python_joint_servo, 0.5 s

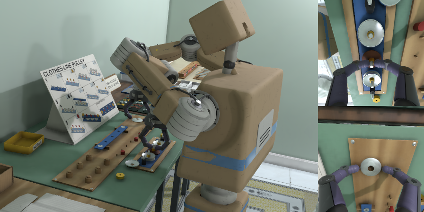R joints 112 15 -127 68 -66 28 -48, 501 -246 9, 0 0 -100, -98 -19 0, 52, tips 0 -35 133, 0 34 134. L joints 119 -14 -106 104 -63 18 40, 276 -8 18, 0 0 -100, 98 20 0, 8, tips 0 15 131, 0 -10 131. Torso joints 373. Base. Camera -325 1147 635, 44 -84 -32, -87 -49 9
right.servo_j([1.961, 0.257, -2.216, 1.180, -1.159, 0.497, -0.833])
right.gripper.move(0.052)
right.move_thumb(0.000, -0.035, 0.133)
right.move_index(0.000, 0.034, 0.134)
left.servo_j([2.070, -0.240, -1.848, 1.812, -1.101, 0.311, 0.696])
left.gripper.move(0.008)
left.move_thumb(0.000, 0.015, 0.131)
left.move_index(0.000, -0.010, 0.131)
torso.move(0.373)
base.move(0.000, 0.000, 0.000)

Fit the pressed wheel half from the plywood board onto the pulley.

right.servo_j([1.946, 0.257, -2.215, 1.180, -1.148, 0.484, -0.828])
right.gripper.move(0.041)
right.move_thumb(0.000, -0.029, 0.131)
right.move_index(0.000, 0.029, 0.131)
left.servo_j([2.069, -0.240, -1.850, 1.809, -1.101, 0.311, 0.693])
left.gripper.move(0.000)
left.move_thumb(0.000, 0.013, 0.129)
left.move_index(0.000, -0.008, 0.130)
